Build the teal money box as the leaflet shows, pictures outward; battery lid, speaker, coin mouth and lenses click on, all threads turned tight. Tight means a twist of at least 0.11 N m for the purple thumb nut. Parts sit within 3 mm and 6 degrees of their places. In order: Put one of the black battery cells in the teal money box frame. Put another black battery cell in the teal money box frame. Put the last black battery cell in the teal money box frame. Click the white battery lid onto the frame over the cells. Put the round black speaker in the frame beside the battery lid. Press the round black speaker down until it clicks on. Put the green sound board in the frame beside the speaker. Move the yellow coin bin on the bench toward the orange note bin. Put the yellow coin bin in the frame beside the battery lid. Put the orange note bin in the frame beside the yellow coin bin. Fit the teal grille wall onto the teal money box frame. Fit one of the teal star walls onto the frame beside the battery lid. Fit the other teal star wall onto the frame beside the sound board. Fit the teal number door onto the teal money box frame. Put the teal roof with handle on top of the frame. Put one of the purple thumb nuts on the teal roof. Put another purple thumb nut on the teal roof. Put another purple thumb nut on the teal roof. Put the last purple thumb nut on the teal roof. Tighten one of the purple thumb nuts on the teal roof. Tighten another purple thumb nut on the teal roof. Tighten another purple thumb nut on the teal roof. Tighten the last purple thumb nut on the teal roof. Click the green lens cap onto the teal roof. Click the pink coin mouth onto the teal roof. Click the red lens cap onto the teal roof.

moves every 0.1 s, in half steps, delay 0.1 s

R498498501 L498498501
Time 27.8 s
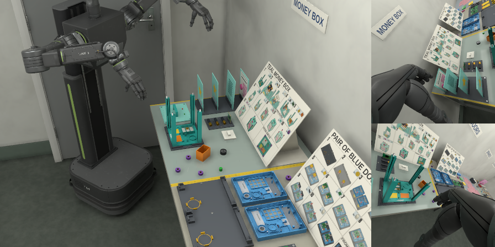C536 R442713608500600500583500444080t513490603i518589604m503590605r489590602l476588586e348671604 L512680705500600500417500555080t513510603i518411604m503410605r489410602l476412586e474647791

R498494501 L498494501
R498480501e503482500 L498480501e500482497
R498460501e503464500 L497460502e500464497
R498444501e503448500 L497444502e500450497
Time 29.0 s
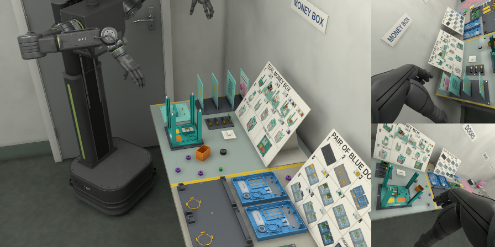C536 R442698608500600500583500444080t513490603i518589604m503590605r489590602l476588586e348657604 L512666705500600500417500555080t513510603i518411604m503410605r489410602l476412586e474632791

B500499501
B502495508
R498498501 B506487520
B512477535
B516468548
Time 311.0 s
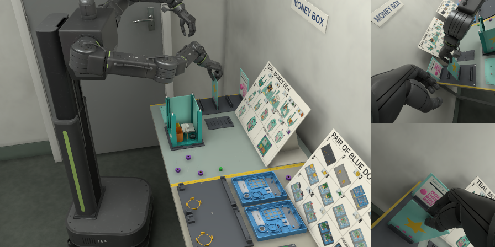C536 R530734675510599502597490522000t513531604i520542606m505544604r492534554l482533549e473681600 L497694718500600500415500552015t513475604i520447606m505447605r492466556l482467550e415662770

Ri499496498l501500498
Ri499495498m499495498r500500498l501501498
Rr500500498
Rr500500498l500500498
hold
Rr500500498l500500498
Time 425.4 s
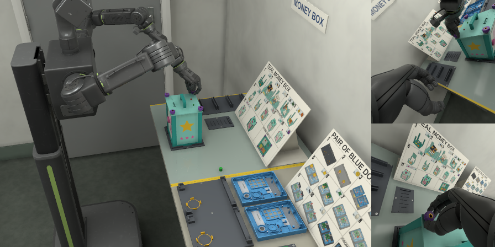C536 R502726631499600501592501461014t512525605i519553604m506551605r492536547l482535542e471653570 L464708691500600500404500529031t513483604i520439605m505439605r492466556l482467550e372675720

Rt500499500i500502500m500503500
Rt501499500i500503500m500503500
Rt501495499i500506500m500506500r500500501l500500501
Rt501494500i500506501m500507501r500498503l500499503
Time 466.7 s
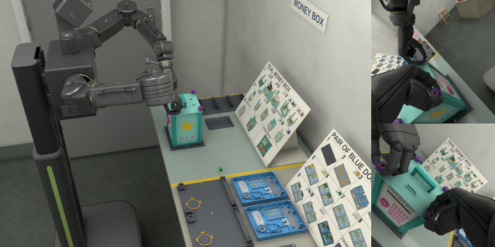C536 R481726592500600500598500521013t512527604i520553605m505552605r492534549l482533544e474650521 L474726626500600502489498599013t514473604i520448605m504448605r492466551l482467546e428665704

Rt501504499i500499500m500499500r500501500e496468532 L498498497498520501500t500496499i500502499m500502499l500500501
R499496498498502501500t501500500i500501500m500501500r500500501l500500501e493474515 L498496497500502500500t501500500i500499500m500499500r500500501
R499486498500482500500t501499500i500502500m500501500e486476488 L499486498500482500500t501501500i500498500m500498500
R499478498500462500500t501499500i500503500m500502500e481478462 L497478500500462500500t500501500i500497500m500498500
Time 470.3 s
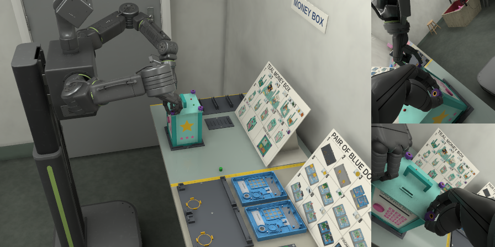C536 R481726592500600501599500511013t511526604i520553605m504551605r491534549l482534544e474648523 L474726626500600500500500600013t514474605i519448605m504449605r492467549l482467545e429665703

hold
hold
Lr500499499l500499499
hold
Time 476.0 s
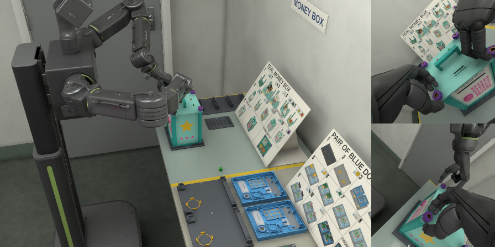C536 R481725591499600500467500595024t512521604i520558605m505557605r492533555l482532550e470666502 L474725625500600500404500471023t513478605i520442605m505443605r492466555l482467550e440646684

R497504502500498500500t500503500i500496500m500496500 L497504502502498499500t500494500i500506500m500505500e502478482
R498500501499518498500i500496500m500496500 L498500501502520499500t500499499i500506500m500505500e490484502
R498500501499544498500i500496500m500496500 L498500501500546500500i500506500m500505500
R499500498499570498500t500503501i500501500m501500500 L498500501501572502500t500494498i499502499m500502499
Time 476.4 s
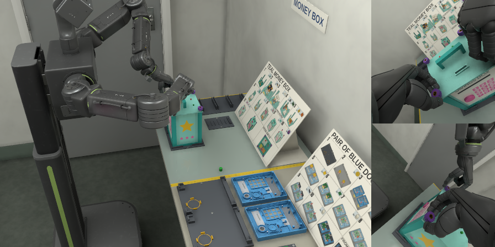C536 R481726592500600500468500595017t513524604i520554605m505553605r492533555l483532550e470665502 L474726626500600501404501472015t513476605i520448606m505447606r492466555l482467550e438642683

R497500500499590498500 L496500501498594501500t500487497i499503498m500503498r500500499l500500499e445526582
R497500500500602500500t500503501e485464489 L496500501500608500500t501481495i499505498m500505497r500500497l501500498e439546594
R496498501500610500500t500505500 L497500502500616500500t501481494i499507497m500506497e438556590
R497498502503612500500t501503499i499499500m499498500 L498500501500618500500t500483495m500508497l501500498e447556574
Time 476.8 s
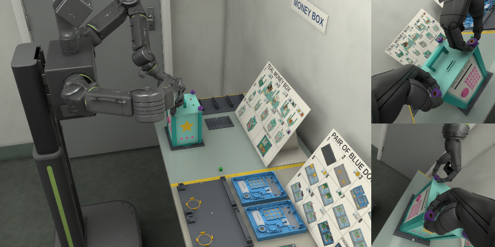C536 R481727591500600498518502598017t512526605i520555605m506554605r492533555l483532550e467658500 L473726626499600501403499524013t514473605i520447606m505447605r492466553l482467548e430648697

R500498503503610498500t501509497i499496499m499495498r500501499l500501499 L500498500497614500500t500485495i498509497r500500498l500500498e461546552
R501498502503608498500t502513495i499494498m499492497r500500498l500500498 L501498502496610498500r500500498e479538529
R501498502502606496500t503516495i499493498m500492497r500500497 L503498500496608498500e494552523
R500496503500606497500l500500498e537486584 L503498500496606498500m500509496r499500498l500499498
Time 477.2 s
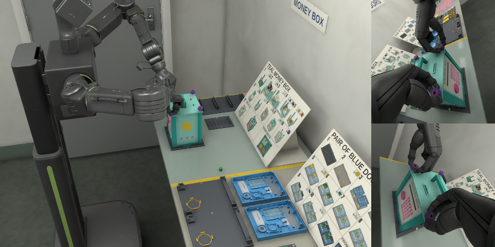C536 R481727591498600499572502569013t512527604i520554605m505553605r492534554l482533549e470660505 L473726626499600503438497578012t513472605i520447605m505447605r492466551l482467546e425655704

R500496503500600497500m500494498r500500498l501500498e530452599 L502498499494602499500
R500498503500588497500t502515495r500500498e518432607 L499498498496592501500
R500498500499566498500r500500498l501500498e507438588 L498498497496570501500m500507497r500499498l500499498
R500498500499542498500 L498498497496544501500
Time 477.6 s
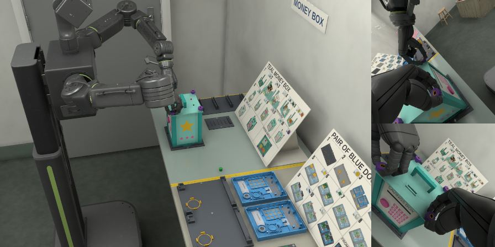C536 R481727592499600501598501522013t511527605i520553605m505553605r492533551l483533547e474652520 L474726626500600502489498599012t514473605i520448605m505448605r491466549l482466545e428665704

R500498497497522500500i499495499r499500498l500500498e500476534 L498498497498522501500
hold
L498498497500504500500t499484494r500499499
R500498500t504516495r500501498l500501499
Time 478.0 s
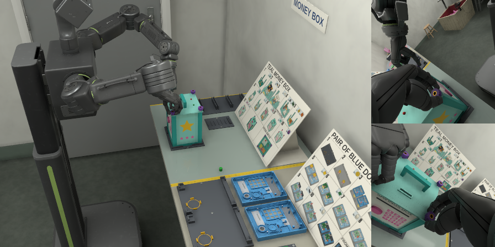C536 R481726592500600500600500508013t511527605i520553605m505552605r492533549l483533545e474648524 L474726626500600501503499600013t514473605i520448605m505448605r492465548l482465543e429666703

Lt499488496i499505498m500505498
R500498500500500500500 Li499505499r500499499
Rt502508498i500497499m500497499 L499500498500498500500t500494498i500502499m500503499
R498500501500496500500t499500500i501500500m500499500r500499501l500499501e498492504 L500500500500496500500t500499500i500500501m500501500r500501500
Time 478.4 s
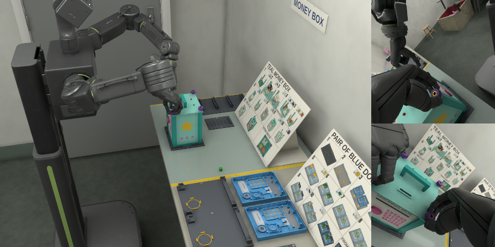C536 R481726592500600500600500508013t512527605i519553605m505552605r492534548l482534544e474648524 L474726626500600500503500600013t512474605i520448605m505448605r492464547l482465543e429666703

R498494501500486500500t500499500i500501500m500501500e489476498 L500494500500486500500t500501500i500499500m500499500r500501501
R498482501500472500500t500499500i500502500m500502500 L498482501500472500500t500501500i500498500m500498500
R497478500500448500500t500499500i499503500m500503500 L498478501500448500500t500501500i500498500m500497500
R498482497500422500500t500498500i500504500m500503500 L497482500502420499500t500502500i500498500m500497500
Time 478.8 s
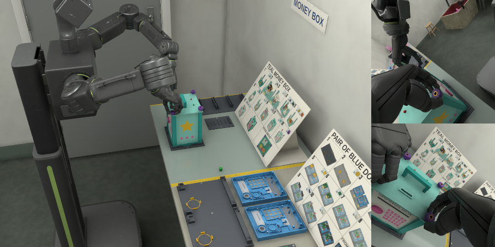C536 R481725592500600500598500518018t511524605i520554605m505554605r492533549l482533545e472645521 L474725626500600500493500600017t513476605i521446606m505446605r492465548l482465543e427664704

R498490497500400500500t501495499i500505500m500505500r500500502l501500501 L496490498502400499500t500506500i499494500m500495500r500500502l500500502e475424496
R498496497501390502500i500503500r500500503l500500503e470522409 L495496496500392500500r500501505l500501503e482444495
R498498497501386502500t501497499e475530420 L494498495498390501500t500504500i500496500l500502505e494490499
R499504498503400500500t501499500r500501504e484538438 L498504497496400498500r500501503e508524501
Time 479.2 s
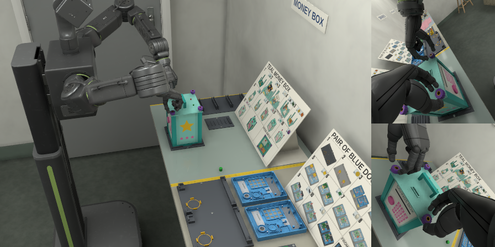C536 R481724592499600499574501567027t512519604i520559605m505559605r492533551l482533547e467647507 L473724626499600502442498581027t513481605i520440606m505441605r492466551l482466545e423655705

R501514502504420499500t501501500m500499500l500500503e495546457 L502512499497418495500t500497500i500502500m500501500r500500504l501501504
R501518502503444498500t500505500i500496500m500495500r500501503e502542474 L504514499497442495500t500493500i500507500m500505500
R500514500502466499500t500505500 L502512499499466498500
R497508500500488500500i500496500m500495500 L500506500500486500500t500494500i500507500m500505500
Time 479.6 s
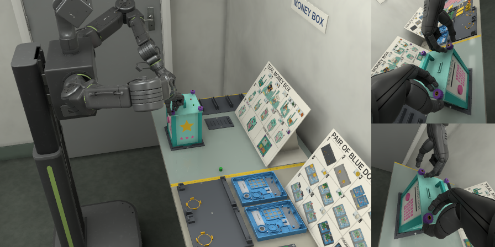C536 R481726592500600499538501592023t513521604i520557605m505557605r492534555l482533550e466654501 L474726626500600501413500548021t513477605i520444606m505443605r492466555l482467550e426660704

R497502500500504500500t500504500i500496500m500495500 L497502500500502500500t500499500i500507500m500505500
R497500500500528500500i500496500m500495500 L497500500500526500500i500507500m500505500
R497500500500552500500t500504500i500496500m500495500 L498500501500554500500i500502499m500505500
R498500501500572500500t501500500i501500500m500499499 L498500501500574500500t501493498i499505498m500502499
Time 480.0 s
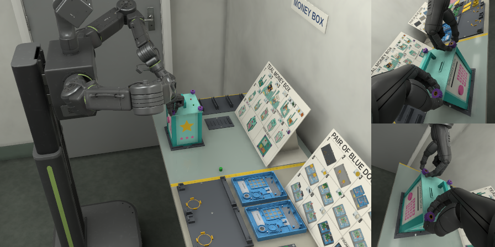C536 R481726592500600499543501590016t512524604i520553605m505552606r492534555l482533550e467655501 L474726626500600501415499552015t512476605i521449607m505448606r492466555l482467550e425659705

R498500501500584500500t501508498i500497499m500496498r500500499l501500499 L498500501500584500500t501485496i498508497m500504498r500500498l500500498
R498500501500588497500t502515495i499494497m499493496r500500497l501500498e529508548 L500498500499586498500t501479493i497513496m500507496
R498498501500588497500t502519493i498491497m499490496 L500498500497586500500t501480493i497514495m499509496r500500497
R498498501500588497500l501500498e529480580 L500498500497586500500l501500498
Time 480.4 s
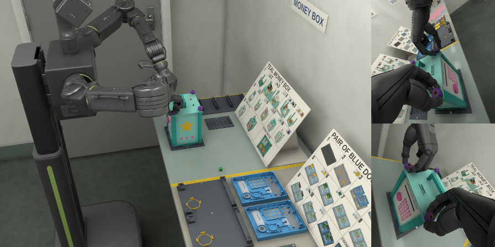C536 R481727592499600499579501562013t512526604i520552605m505552605r492534554l482533549e471657508 L474726626500600502448498585013t513474605i520448606m506449605r492466554l482467548e425659705

R498498501500588500500t502518494r500500498l501500498e522454594 L499498498497588500500r500500498
R498498501499576498500r500500498e512436597 L499498498497578500500m500508496r500500498l501500498
R498498501499558498500r500500498l500500498e502438584 L499498498497560500500r500500498l500500498
R500498500499536498500r499500498l500500498 L499498498497536500500
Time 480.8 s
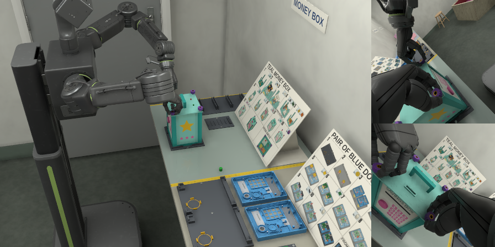C536 R481727592499600500598501519013t512526604i520552605m505551605r492534551l483533547e474649522 L474726626500600501492499600012t513474605i520448606m505449605r492466551l483467546e428666704

Lr500500498l500500498
Rr500500498l500500498 Lt501483494i498512496m500506497r500500498
Lt501486496i498510497m500505498l500499498
L497498500r499499498
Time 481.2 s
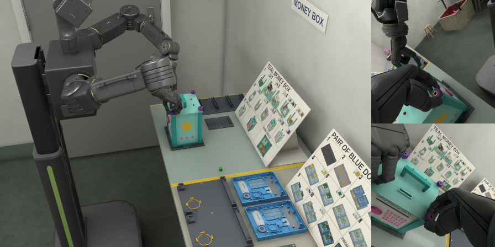C536 R481727592500600500600500508013t512526604i520552605m505551605r492534549l482533545e474647525 L474726626500600500503500600012t512474605i521449606m505449605r492466549l482467544e429667703

hold
Rt502513496i499494499m500494498r500501499l500501500e498492504 Lt500489497i499507498m500503499
R498498501500498500500t501504499i500498499m500498499r500501500l500501500 L497500500500498500500t500497499i500502499m500501499r501501501
R498496501500492500500t500499500i500501500m500501500r500500501l500500501e493482500 L497496500500492500500t500501500i500499500m500499500
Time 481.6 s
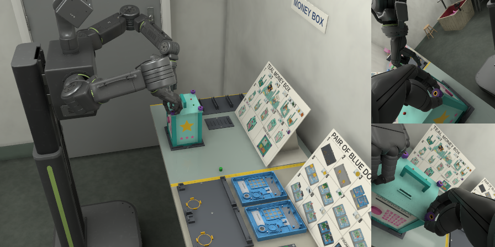C536 R481727592500600500600500508013t512526604i520552605m505551605r492534548l482533544e473646526 L474726626500600500503500600013t512474605i521449606m505449605r491465548l482466543e429667703

R497486500500478500500t500499500i500502500m500502500r500499501l500499500e487480482 L497486500500478500500t500501500i500499500
R499476498500458500500t500499500i500503500m500502500e480480458 L497476500500460500500t500502500i500498500m500498500
R496478498500432500500t500499500i500503500m500503500e475492430 L497478500502432499500t500502500i500498500m500498500
R498486497500408500500t500495500i500505500m500506500r500500501l500500501 L497488500503408500500t500506500i499493499m500494500r500500501l500500501
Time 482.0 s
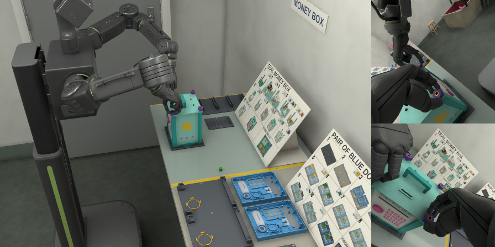C536 R481724592500600499597501523018t512523605i520554605m505553605r492533549l482533544e471643520 L474724626500600500488500599017t512476605i521446606m505447605r493466549l482466543e426662705

R498496497501394502500t501496500m500506500r500500502l500500503e475530401 L496496498500394500500t501505500m500494500r499500503l500502502e479438498
R498498497503388500500i500504500r499501504e477550401 L495498496498390501500i499495499l500501504e488478501
R500502497503392500500r499500504l500501503e484552421 L497500495497394500500r500501503e501514502
R502510499504410499500m501501500l500500502e490552444 L500508497498410497500r500499503
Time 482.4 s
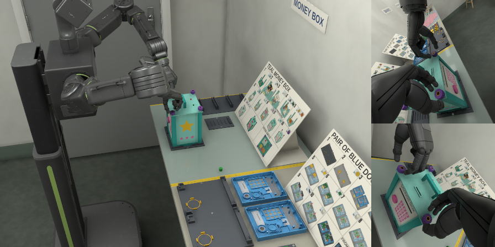C536 R480724592499600498568502574027t512519604i520559605m505559605r492534552l482533547e467649505 L473724626499600502435497576028t513481605i520440605m505441605r492467551l482468546e424657705

R501516502504434499500t500505500i500497500m501496500r500500503l500500503e498538472 L504514499497432495500t500493500i500504500m500504500r500500504l500500504
R498516501503460498500m501495500 L503514500498456497500i500505500m500505500l500500503
R497510500502480499500t500505500i500496500m500495500 L500508500
R497504500500498500500t500504500i500496500m500495500 L497502500500496500500t500494500i500505500m500505500
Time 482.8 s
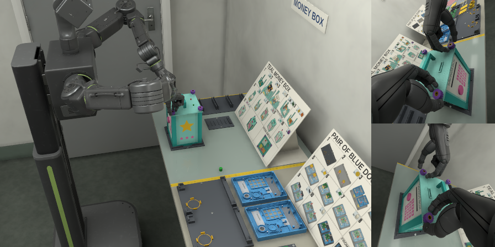C536 R481726592500600500536500593020t512523605i520557605m506556605r492534555l482533550e466654501 L474726626500600500412500547020t513476605i520443605m505444605r492467555l482468550e426660704

R497502500498516501500t500504500i500496500m500495500 L497500500500516500500t500500499i500505500m500505500
R497502500498542501500t500499500i500496500m500495500 L498502501500542500500i500505500m500505500
R498500501500564500500i500496501m500499500 L498502501500566500500m501500500
R498500501502580499500t501507498i500499499m499496498 L498500501500580500500t500490498i500502499m500502499
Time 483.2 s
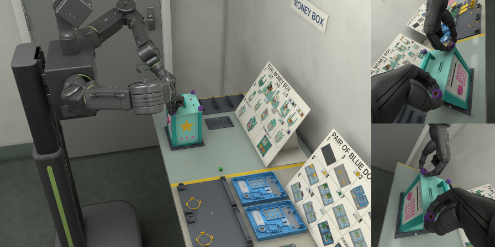C536 R481726592499600499547501588016t512524605i520553605m506552606r492534555l482533550e467655502 L474726626499600501418499557016t513476604i520447606m505448606r492467556l482467550e425660705

R498500501500586497500t502515496i499496498m499493497r500500498l501501498 L499498498499586498500t501483496i499506498m500505497r500500498l501500498
R497500500500588497500t503521493i498493496m499490495e530506557 L499498498497586500500t502478493i498510496m499509495
R498498501500588497500t502520493r500500497e530490571 L500498497497586500500i498511496m500509496r500500497
R498498501500588497500i499492498l501500498e526462589 L500498497497588500500t503481493l501500498
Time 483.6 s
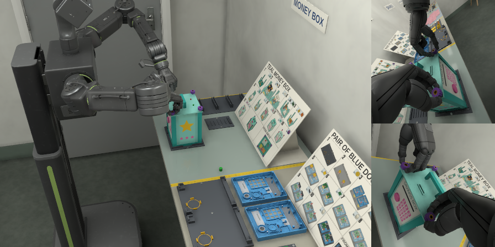C536 R481727592499600499583501556013t512526604i519552604m505551605r492534554l482534548e472657509 L474726626499600501454498589012t512472604i520446605m505449604r492467554l482467548e425661705

R498498501499584498500r500500498e518444599 L499496498497584500500r500500498
R498498501499566498500i499493498r500500498l500500498e507436590 L498496497497568500500t502481493r500500498l500500498
R498496501499546498500r500500498l500500498e499446569 L496498498499546498500
L496498498499524498500t500485495i499509497m500505498r500500498l500500498
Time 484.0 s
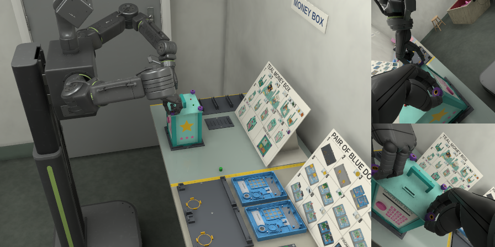C536 R481727592499600500599501515013t511526604i519551605m505551605r492534552l482534546e474648524 L474726626499600501496499600012t513473604i520446605m505450605r492467552l483467546e429666704

Rr500500498l500500498 Lt500486495m500504498r500500498
Lr500500498l500499498
Lt502484494m499506497r500499498
Rr500501498l500501499 Li498509497
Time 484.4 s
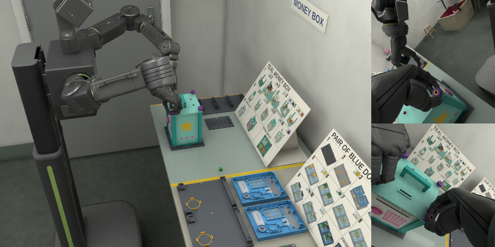C536 R481727592500600500600500508013t511526604i519551605m505551605r492534549l482534544e473646526 L474726626500600500503500600012t512473604i520447605m506449605r492467549l482467544e429667703

Rt503517494i499494498m500492497 Lt502488496i499507498m500504498
R498498501500498500500t501508498i500497499m500496499r500500499e497494502 Lt501495498i499503499m500502499
R498498501500496500500t500499500i500501500m500500499r500499501l500499501e495486503 L497498500500496500500t500501500i501500500m501500500r500501501
R499490498500484500500t500499500m500501500e489482488 L496490501500484500500t500501500i500499500m500499500
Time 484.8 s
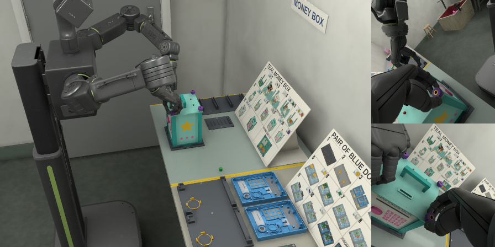C536 R481727592500600500600500509014t511525604i519552605m505552605r492534548l482534544e473645526 L474726626500600500503500600014t512474604i520446605m505449605r492466549l482466544e429667703

R499480498500468500500t500499500i500502500m500502500e483480468 L496478501500468500500t500501500i500498500m500498500
R499478498500440500500t500499500i500503500m500502500e478488437 L494476499502440499500t500501500i500498500m500498500
R498484497500414500500t500497500i500504500m500504500 L496484498502412499500t500504500i500496500m500497500
R498492497500394500500t501495500i500505501m500506500r500500502l500500501e476530395 L496492498500394500500t500506500i500495500m500494500r500500502l500501502
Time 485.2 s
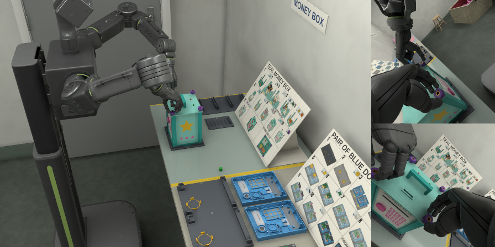C536 R481724592499600499593501537019t511523605i519555605m505554605r492533549l482533545e470643518 L474724626500600502473498596019t512476604i521443605m505446605r492467549l482466544e425661705

R498496497501386502500t501496500r500500505l501500503e477548397 L495496496498390501500i499497500r500499504l500501504e484470501
R499500498503388500500i500503500r500501504l501499503e479550414 L497498495497392500500e498512504
R500506500504404499500t501500500e487548443 L500506497498404497500r500500502
R501516502504426499500t501504500i500497500m501498500r500500503l500500503e496540466 L503514500497424495500t500497500i500503500m500502500r499500503l500500503
